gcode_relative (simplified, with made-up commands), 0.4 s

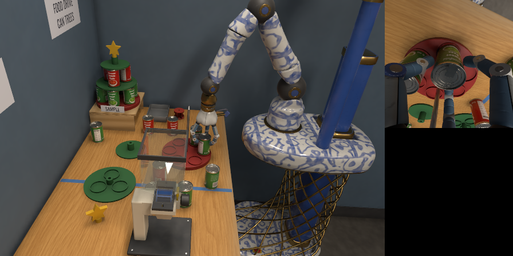R 392 44 90, 1 0 -100, 17 99 0, 55, tips 0 -36 146, 31 18 146, -31 18 146. Base. Camera 447 1103 797, 0 -85 -53, -100 -3 5

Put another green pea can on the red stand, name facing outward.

G91 G1 X2.4 Y12.5 Z51.9 A0.0 B0.0 C1.0 S69.2
M100 (thumb) 0.0 -7.4 0.0
M100 (index) 6.1 4.2 0.1
M100 (middle) -6.5 3.3 0.1
